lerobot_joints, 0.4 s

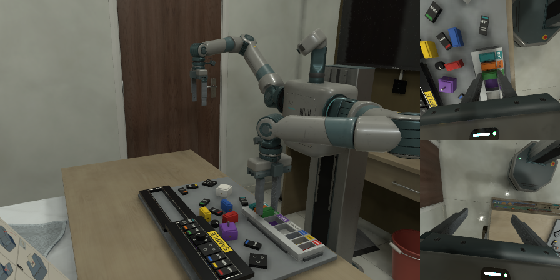R joints 11 124 -3 117 124 -83 20, 383 -501 255, 0 0 -100, 0 100 0, 128. L joints 104 62 -104 123 -85 85 -27, 491 329 60, 0 0 -100, -100 -5 0, 44. Torso joints 582. Base. Camera 1018 1086 545, -39 -88 -28, -92 40 1
{"right_j1.pos": 11.0, "right_j2.pos": 124.5, "right_j3.pos": -3.4, "right_j4.pos": 117.2, "right_j5.pos": 124.4, "right_j6.pos": -82.6, "right_j7.pos": 20.5, "right_grip.pos": 100, "left_j1.pos": 104.2, "left_j2.pos": 62.4, "left_j3.pos": -104.1, "left_j4.pos": 123.2, "left_j5.pos": -85.3, "left_j6.pos": 85.0, "left_j7.pos": -27.3, "left_grip.pos": 34, "t1.pos": 582.0, "forward.pos": 0.0, "left.pos": 0.0, "turn_left.pos": 0.0}

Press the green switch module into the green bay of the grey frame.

{"right_j1.pos": 10.6, "right_j2.pos": 124.6, "right_j3.pos": -3.2, "right_j4.pos": 117.1, "right_j5.pos": 124.5, "right_j6.pos": -82.6, "right_j7.pos": 20.5, "right_grip.pos": 100, "left_j1.pos": 102.7, "left_j2.pos": 62.4, "left_j3.pos": -104.5, "left_j4.pos": 123.1, "left_j5.pos": -86.7, "left_j6.pos": 83.9, "left_j7.pos": -27.4, "left_grip.pos": 24, "t1.pos": 581.5, "forward.pos": 0.0, "left.pos": 0.1, "turn_left.pos": 0.0}
